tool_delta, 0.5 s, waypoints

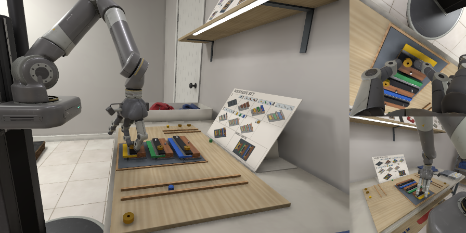R -149 268 670, -3 100 3, -69 -5 72, 31, tips 0 -28 176, 30 124 157, 0 26 179, -30 123 159. Base. Camera 341, 1 23 97, 100 -4 0

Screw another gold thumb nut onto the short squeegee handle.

R500500500500506369501t500500500i500499501m500500500r500503497 B500500500
